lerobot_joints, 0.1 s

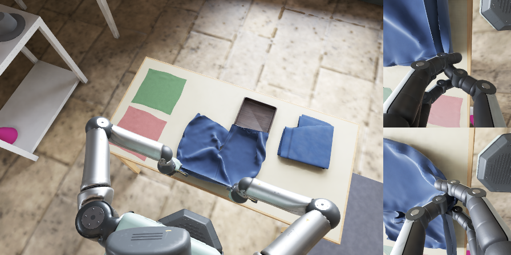R joints 84 36 -125 118 -53 -33 -15, 413 -170 111, 20 1 -98, -98 0 -20, 0, tips 0 2 142, 23 -8 141, 0 17 151, -23 -4 143. L joints 81 38 -121 118 -56 -35 154, 410 173 112, 21 0 -98, -96 19 -20, 0, tips 0 4 141, 23 12 141, 0 -9 150, -23 12 141. Torso joints 942. Base. Camera 174 -69 1443, 34 17 -93, 38 -93 -3
{"right_j1.pos": 83.5, "right_j2.pos": 36.1, "right_j3.pos": -124.6, "right_j4.pos": 117.9, "right_j5.pos": -53.3, "right_j6.pos": -33.1, "right_j7.pos": -15.0, "right_grip.pos": 0, "right_thumb_x.pos": 0.0, "right_thumb_y.pos": 2.1, "right_thumb_z.pos": 142.3, "right_index_x.pos": 23.0, "right_index_y.pos": -8.5, "right_index_z.pos": 141.2, "right_middle_x.pos": 0.0, "right_middle_y.pos": 16.8, "right_middle_z.pos": 150.7, "right_ring_x.pos": -23.0, "right_ring_y.pos": -3.8, "right_ring_z.pos": 143.5, "left_j1.pos": 80.9, "left_j2.pos": 37.7, "left_j3.pos": -121.1, "left_j4.pos": 118.4, "left_j5.pos": -56.3, "left_j6.pos": -34.8, "left_j7.pos": 153.7, "left_grip.pos": 0, "left_thumb_x.pos": 0.0, "left_thumb_y.pos": 4.4, "left_thumb_z.pos": 140.5, "left_index_x.pos": 23.0, "left_index_y.pos": 11.5, "left_index_z.pos": 140.6, "left_middle_x.pos": 0.0, "left_middle_y.pos": -8.7, "left_middle_z.pos": 149.8, "left_ring_x.pos": -23.0, "left_ring_y.pos": 11.8, "left_ring_z.pos": 140.8, "t1.pos": 942.3, "forward.pos": 0.0, "left.pos": 0.0, "turn_left.pos": 0.0}

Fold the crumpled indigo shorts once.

{"right_j1.pos": 79.5, "right_j2.pos": 35.7, "right_j3.pos": -126.0, "right_j4.pos": 117.3, "right_j5.pos": -51.5, "right_j6.pos": -34.9, "right_j7.pos": -15.2, "right_grip.pos": 0, "right_thumb_x.pos": 0.0, "right_thumb_y.pos": 19.2, "right_thumb_z.pos": 130.8, "right_index_x.pos": 23.0, "right_index_y.pos": -8.8, "right_index_z.pos": 141.0, "right_middle_x.pos": 0.0, "right_middle_y.pos": -10.0, "right_middle_z.pos": 139.6, "right_ring_x.pos": -23.0, "right_ring_y.pos": -9.3, "right_ring_z.pos": 140.5, "left_j1.pos": 75.8, "left_j2.pos": 38.0, "left_j3.pos": -120.7, "left_j4.pos": 117.7, "left_j5.pos": -55.8, "left_j6.pos": -36.6, "left_j7.pos": 152.5, "left_grip.pos": 0, "left_thumb_x.pos": 0.0, "left_thumb_y.pos": -6.4, "left_thumb_z.pos": 134.1, "left_index_x.pos": 23.0, "left_index_y.pos": 11.5, "left_index_z.pos": 141.1, "left_middle_x.pos": 0.0, "left_middle_y.pos": 12.7, "left_middle_z.pos": 139.5, "left_ring_x.pos": -23.0, "left_ring_y.pos": 11.0, "left_ring_z.pos": 140.8, "t1.pos": 942.0, "forward.pos": -0.1, "left.pos": 0.0, "turn_left.pos": 0.0}
